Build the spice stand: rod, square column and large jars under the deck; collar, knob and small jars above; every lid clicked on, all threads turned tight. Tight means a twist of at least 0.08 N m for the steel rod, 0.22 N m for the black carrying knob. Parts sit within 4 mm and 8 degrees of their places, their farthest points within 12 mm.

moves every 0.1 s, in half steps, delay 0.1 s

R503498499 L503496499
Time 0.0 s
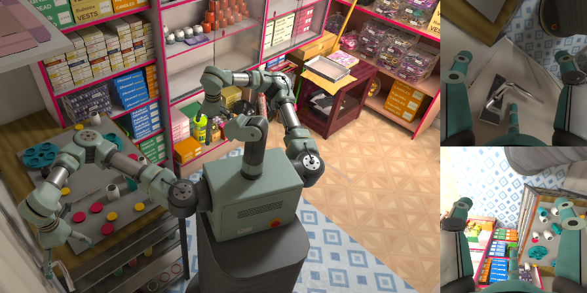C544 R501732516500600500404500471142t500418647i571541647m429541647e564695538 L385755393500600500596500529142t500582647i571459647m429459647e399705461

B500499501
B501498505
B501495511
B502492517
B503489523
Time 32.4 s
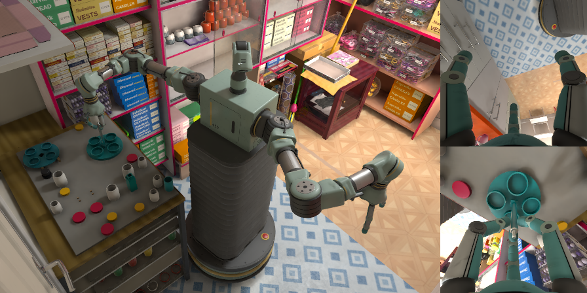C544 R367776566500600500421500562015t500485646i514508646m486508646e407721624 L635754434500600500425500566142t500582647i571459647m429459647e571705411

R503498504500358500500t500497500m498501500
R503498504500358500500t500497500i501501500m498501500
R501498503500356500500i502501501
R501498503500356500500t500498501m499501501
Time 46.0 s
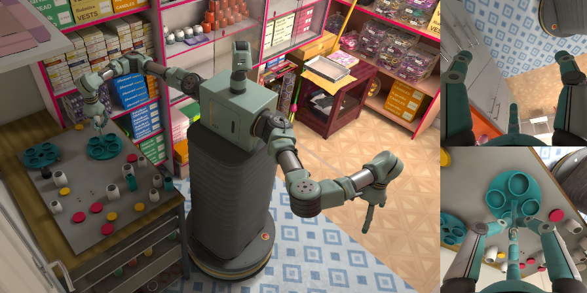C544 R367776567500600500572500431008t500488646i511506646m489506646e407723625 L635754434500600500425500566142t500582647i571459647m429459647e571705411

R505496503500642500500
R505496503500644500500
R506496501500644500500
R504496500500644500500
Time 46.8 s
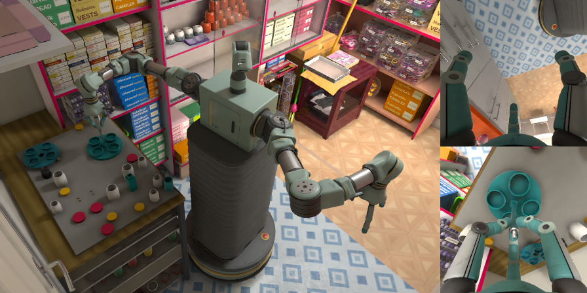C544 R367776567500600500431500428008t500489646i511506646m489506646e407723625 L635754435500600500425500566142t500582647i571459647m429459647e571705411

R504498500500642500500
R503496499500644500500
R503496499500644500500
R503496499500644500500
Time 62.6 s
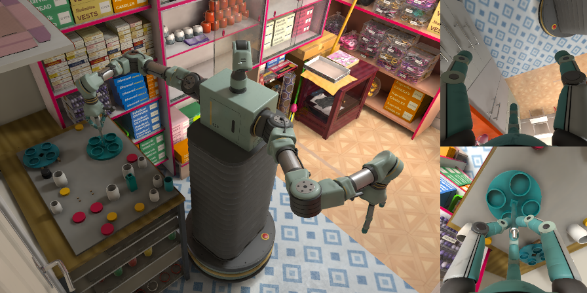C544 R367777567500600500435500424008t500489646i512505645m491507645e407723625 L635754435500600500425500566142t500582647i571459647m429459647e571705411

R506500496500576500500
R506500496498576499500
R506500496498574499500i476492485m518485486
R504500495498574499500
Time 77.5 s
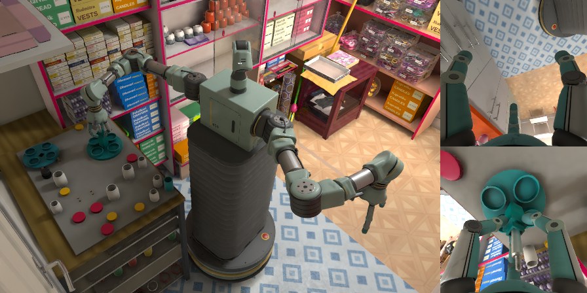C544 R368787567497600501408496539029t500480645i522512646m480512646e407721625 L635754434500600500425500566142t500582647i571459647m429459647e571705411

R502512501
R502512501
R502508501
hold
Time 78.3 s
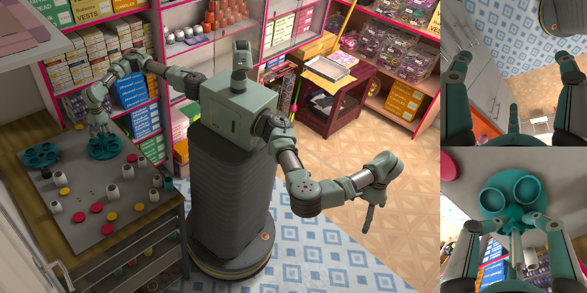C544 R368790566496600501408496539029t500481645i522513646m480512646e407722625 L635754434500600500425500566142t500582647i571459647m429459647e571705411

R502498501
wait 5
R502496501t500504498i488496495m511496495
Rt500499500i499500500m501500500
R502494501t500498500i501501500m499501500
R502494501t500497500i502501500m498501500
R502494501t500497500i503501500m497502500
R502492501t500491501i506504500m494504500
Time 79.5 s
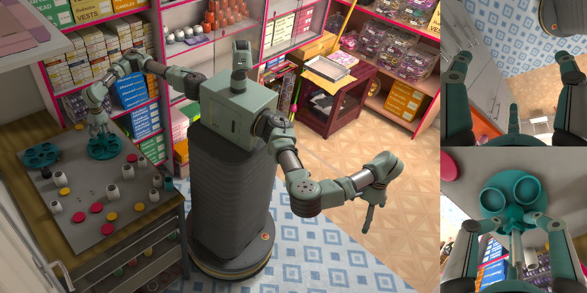C544 R368790566496600501408496539035t500478645i524514647m477513647e407722625 L635754434500600500425500566142t500582647i571459647m429459647e571705411

R502488501t500484501i512507500m488507500
R502482501t500486501i509505500
R502472501500496500500t500491500
R504460500501492498500
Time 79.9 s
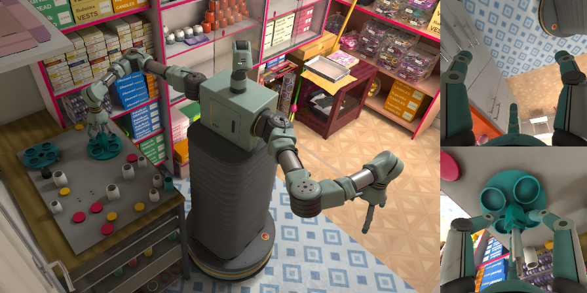C544 R368788566496600501408496539061t500462647i534520647m467520647e408721625 L635754434500600500425500566142t500582647i571459647m429459647e571705411

R519440493501484498500t500498500
R539428483501480498500
R568448468499476497500
R589482458499476497500
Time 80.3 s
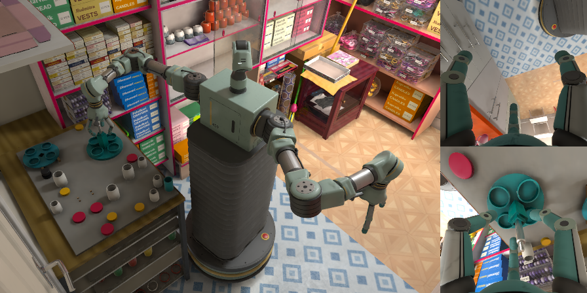C544 R371779565497600501405497531065t500460647i535520647m465521647e408721626 L635754434500600500425500566142t500582647i571459647m429459647e571705411

R600526452500476496500
R600554452502476496500
R597570453500476496500
R595574454500476496500
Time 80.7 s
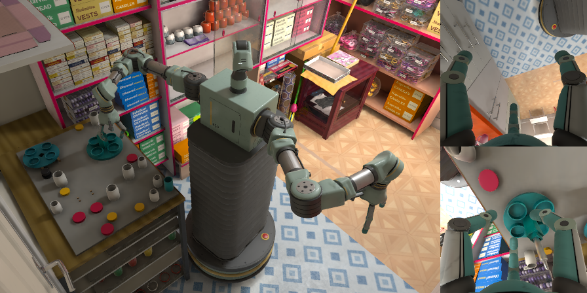C544 R386783557498600501402498519065t500460647i535520647m465521647e407721625 L635755434500600500425500566142t500582647i571459647m429459647e571705411

R586568459499478497500
R577558464499482497500
R559544473498486499500
R545532479499490497500
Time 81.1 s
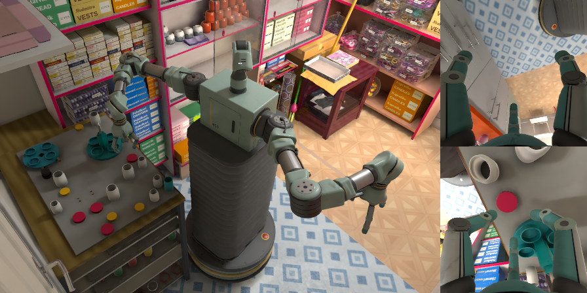C544 R399794550499600500400499507065t500460647i535520647m465521647e404723620 L635755434500600500425500566142t500582647i571459647m429459647e571705411

R527520491
hold
R504502500
hold
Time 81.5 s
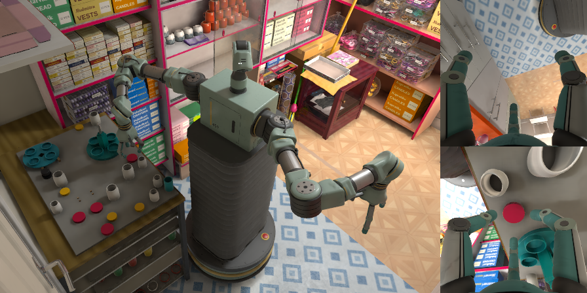C544 R404797548500600500400500503065t500460647i535520647m465521647e402725617 L635755434500600500425500566142t500582647i571459647m429459647e571705411

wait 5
R499498502
hold
hold
R501498503
hold
hold
R501516503
R502534501
R502546501
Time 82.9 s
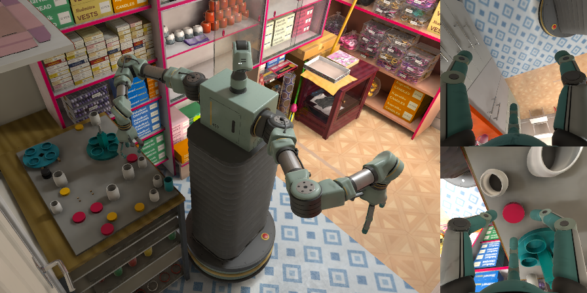C544 R404798548500600500400500503065t500460647i535520647m465521647e402725617 L635755434500600500425500566142t500582647i571459647m429459647e571705411

R502546501
R501542503499500502500
R501536503
R501524503
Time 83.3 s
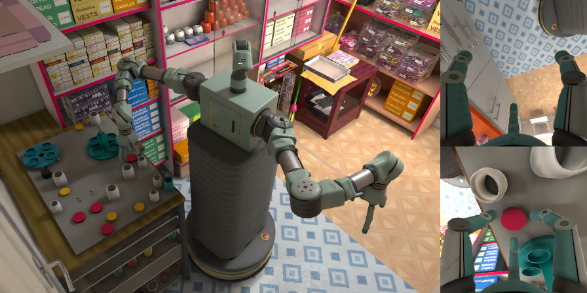C544 R404805548500600500400500503065t500460647i535520647m465521647e402727616 L635755434500600500425500566142t500582647i571459647m429459647e571705411

R502512501
hold
hold
hold
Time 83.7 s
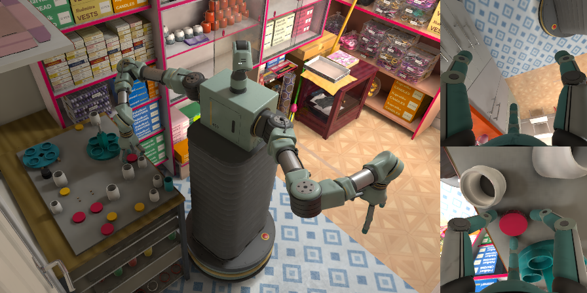C544 R404809548500600500400500503065t500460647i535520647m465521647e401728615 L635755434500600500425500566142t500582647i571459647m429459647e571705411

Rt500504500i496498500m504497500
R501498503t500512500i489494500m511493500
Rt500512500
Rt500508498i489494497m511494497
Rt500518493i476487489m523487489
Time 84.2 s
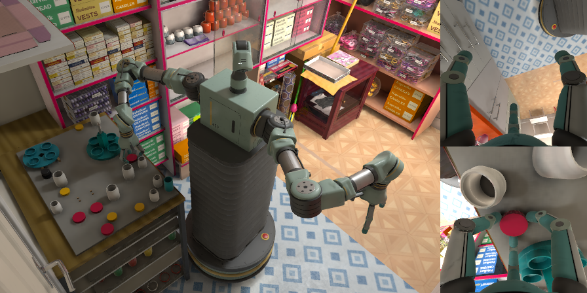C544 R404809548500600500400500503048t500469647i528516647m472516647e402728615 L635755434500600500425500566142t500582647i571459647m429459647e571705411

Rt500528486i465480478m535480478
R501494503t500530485i463479476m536479476
R501472503500502500500i463479475m536480476
R497444507500504500500i463478475
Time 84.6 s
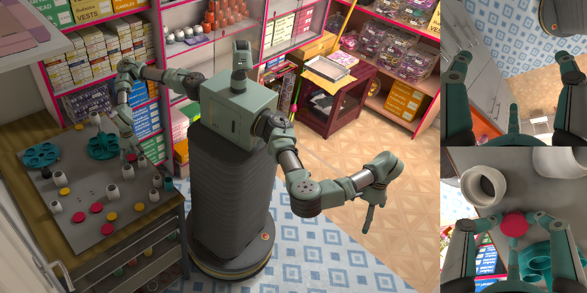C544 R404809548500600500400500503043t500471645i526515646m474514646e402728615 L635755434500600500425500566142t500582647i571459647m429459647e571705411

R483422532500510500500m537480476
R469414561500514500500
R453430595500516500500
R442448612500514500500
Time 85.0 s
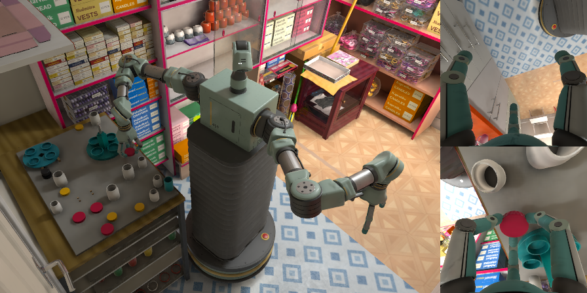C544 R402799552500600500400500507043t500471645i526515646m474514646e404724620 L635755434500600500425500566142t500582647i571459647m429459647e571705411

R433466623500514500500e569480588
R428472623500514500500e565488577
R421474620500514500500e557494562
R416472615500514500500e544498547
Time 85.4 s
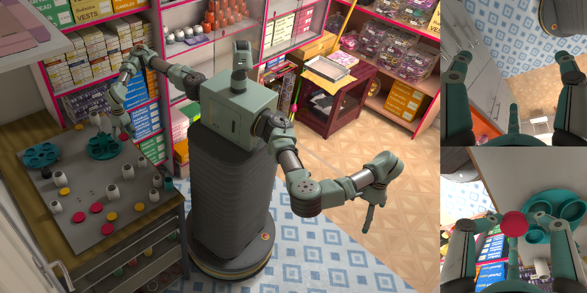C544 R392792570500600500401500515043t500471645i526515646m474514646e415720635 L635755435500600500425500566142t500582647i571459647m429459647e571705411

R408472609500514500500
R402474604500514500500
R395474599502514501500m537481476
R390474592502514501500
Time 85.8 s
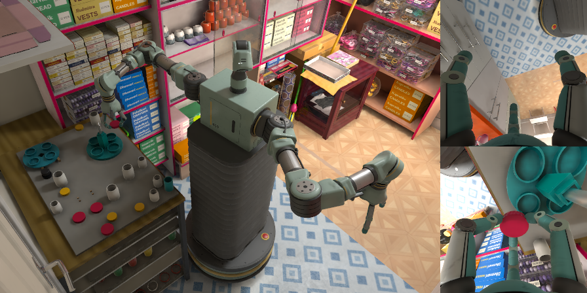C544 R378788588500600500403501523043t500471645i526515646m474514646e422720642 L635754434500600500425500566142t500582647i571459647m429459647e571705411

R387472588502514501500
R389474584500514500500
R396474579499514502500
R407478571501512503500
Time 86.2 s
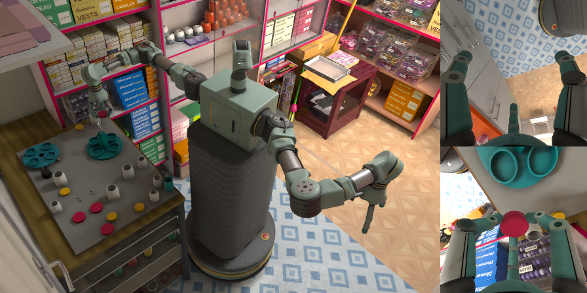C544 R360784602501600500405501531043t500471645i526515646m475515646e419719639 L635754434500600500425500566142t500582647i571459647m429459647e571705411

R427480556501510503500
R447486541
R469490523
R486494511
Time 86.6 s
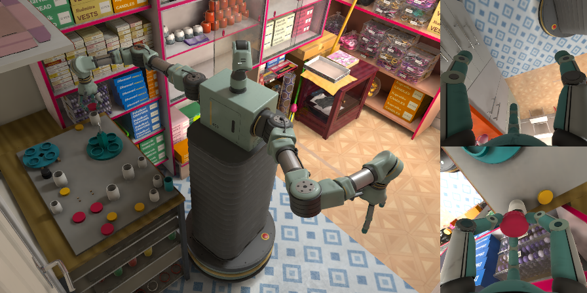C544 R346781612501600499407501536043t500471645i526515646m475515646e414720633 L635754435500600500425500566142t500582647i571459647m429459647e571705411

hold
hold
hold
hold
hold
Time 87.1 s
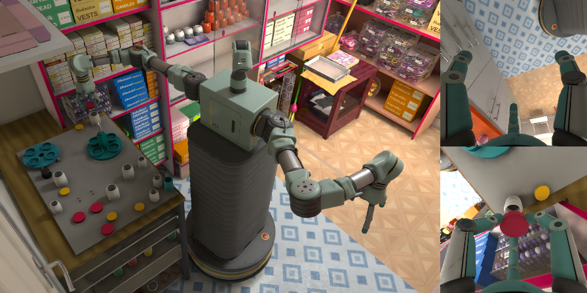C544 R344781614500600500407500536043t500471645i526515646m475515646e412720632 L635754435500600500425500566142t500582647i571459647m429459647e571705411

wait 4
R504496502
Ri463477475m537482477
hold
hold
R504520502
R504542502
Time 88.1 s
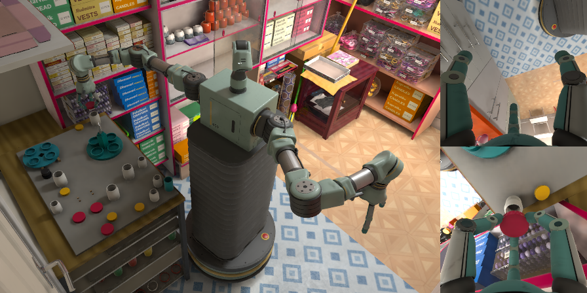C544 R344781614500600500407500537043t500471645i527515646m475515646e413720632 L635754435500600500425500566142t500582647i571459647m429459647e571705411

R505560503
R505562503
R503554504
R504542502
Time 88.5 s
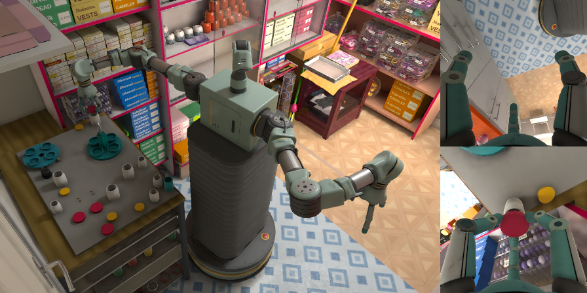C544 R345788614500600500407500537043t500471645i527514646m475515646e412721632 L635754434500600500425500566142t500582647i571459647m429459647e571705411

R502524501
hold
hold
Ri462479475m536480477
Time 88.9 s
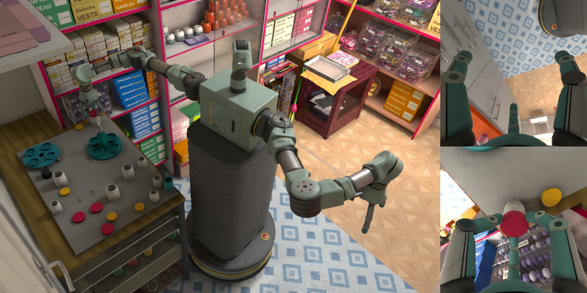C544 R345794614500600500407500536043t500471645i527514646m475515646e412721631 L635754434500600500425500566142t500582647i571459647m429459647e571705411

hold
hold
R502508501
R502520501
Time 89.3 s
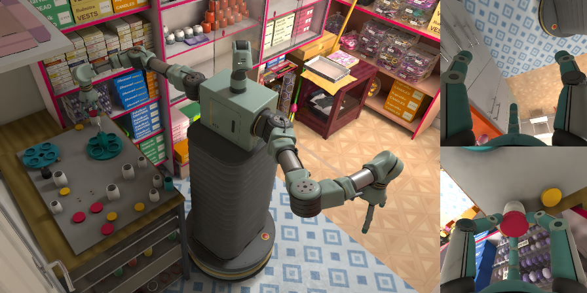C544 R345794614500600500407500536043t500471645i527515646m475515646e412721631 L635754434500600500425500566142t500582647i571459647m429459647e571705411

R502528501
R502528501
R502528501
Ri463478476m536479476
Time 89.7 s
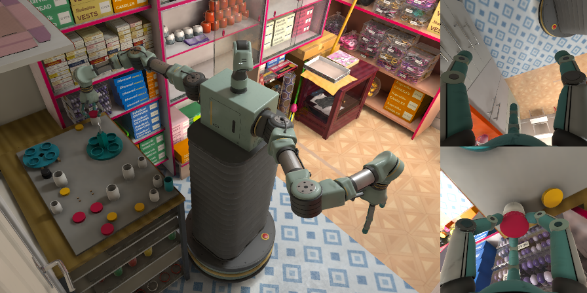C544 R345796614499600500407499537043t500472645i527515646m475515645e411721631 L636755434500600500425500566142t500582647i571459647m429459647e571705411

hold
hold
hold
hold
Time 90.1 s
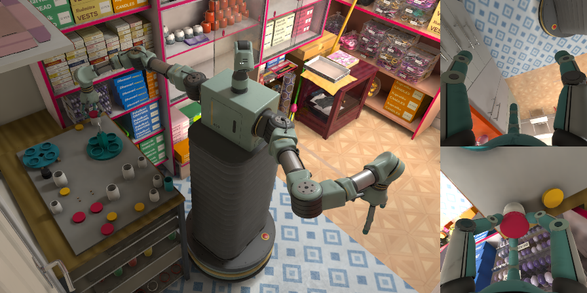C544 R345796614499600500407499537043t500472645i527515646m475514645e411722630 L636755434500600500425500566142t500582647i571459647m429459647e570705411

R516504494
R534488485
R570478469
R602468458
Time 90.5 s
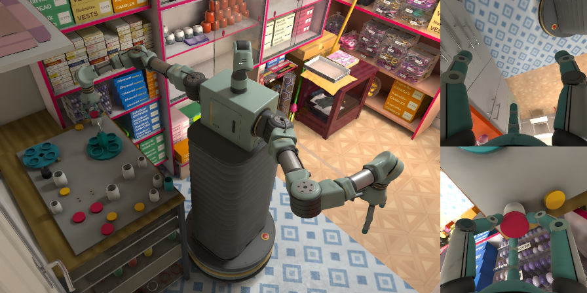C544 R347796613500600500407500537043t500472645i527516646m475514645e412721632 L635754434500600500425500566142t500582647i571459647m429459647e570705411

R626462449500502500500
R638460444
R637462441e555476546
R635464440e552482540
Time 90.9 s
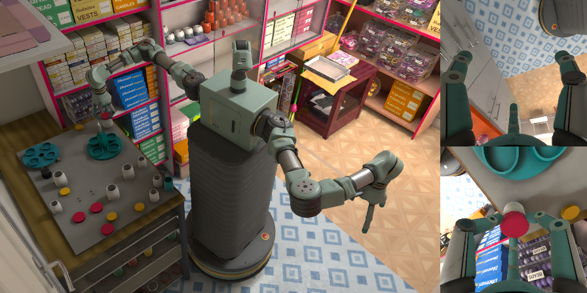C544 R366791604499600500407499537043t500472645i527515646m475514645e422717641 L635754435500600500425500566142t500582647i571459647m429459647e571705411

R627464432499502497500e539486530
R617464423e515488510
R583464400e480496486
R547466383500502500500e444506455
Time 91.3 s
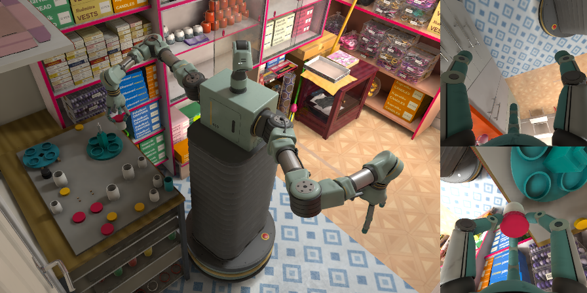C544 R386786593500600500407500538043t500472645i527515646m475514645e429714647 L635754434500600500425500566142t500582647i571459647m429459647e571705411

R500470369500502500500e413522427
R465476368e400536408
R447484379499502497500
R448494395498502499500
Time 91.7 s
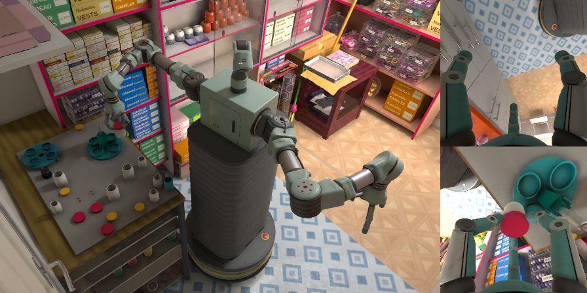C544 R386781573500600501408499539043t500472645i527515646m475514645e418716638 L635755434500600500425500566142t500582647i571459647m429459647e571705411

R463510429
R480524462
R493524488
hold
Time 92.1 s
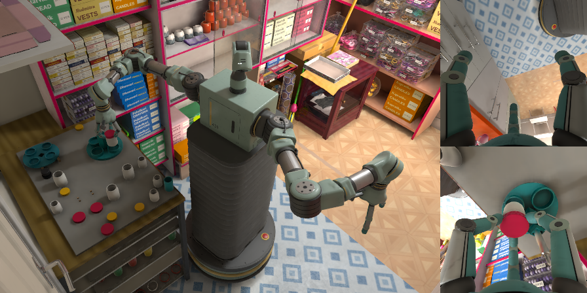C544 R380783561500600500408500540043t500472645i527515646m475514645e408721626 L635754434500600500425500566142t500582647i571459647m429459647e571705411

R502504501
hold
hold
hold
hold
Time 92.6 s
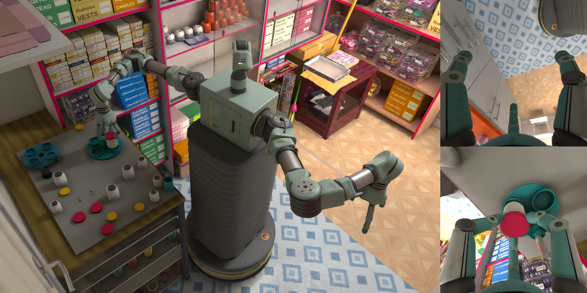C544 R380785561500600500408500540043t500472645i527515646m475514645e408722626 L635754434500600500425500566142t500582647i571459647m429459647e571705411

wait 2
R501510503
R501522503
R503532504
R504532502
